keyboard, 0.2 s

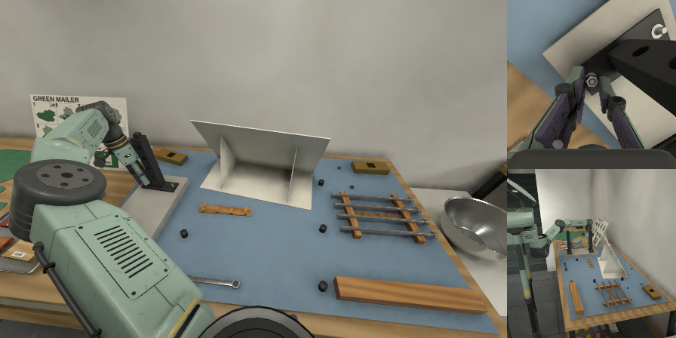R -397 485 502, 18 98 -3, 70 -15 -70, 17. Base. Camera 557, 0 66 75, 100 0 0

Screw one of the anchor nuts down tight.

> d1 k1 q2
